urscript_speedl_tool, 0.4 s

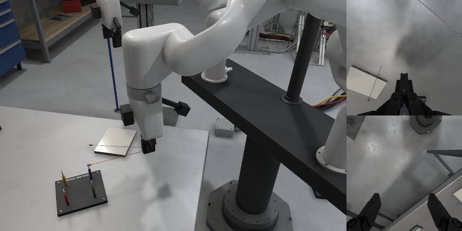R -214 374 993, 0 100 0, 50 0 -87, 89. L -63 477 552, 1 100 0, 36 0 -93, 0. Camera 553, 0 58 82, 100 0 0

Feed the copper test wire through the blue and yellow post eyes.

speedl(in_tool([0.000, 0.000, 0.000, 0.00, 0.00, 0.00]), a=5) # right
rq_move(0) # right
speedl(in_tool([-0.024, 0.001, 0.001, 0.00, 0.00, 0.00]), a=5) # left
rq_move(255) # left
